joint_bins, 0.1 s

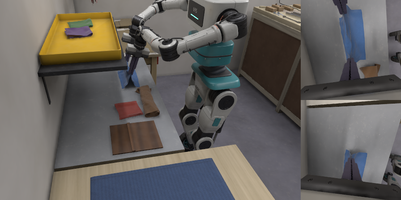R joints 63 62 -78 114 -120 72 -35, 477 -279 93, 31 2 -95, -95 2 -31, 2. L joints 71 -1 -88 82 54 -85 -8, 479 -89 94, 30 -4 -95, -95 2 -31, 2. Torso joints 403. Base. Camera 657 1172 756, -19 -80 -56, -97 22 1

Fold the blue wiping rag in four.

129 130 130 132 125 128 130 0 131 129 129 132 125 127 130 0 128 128 128 128
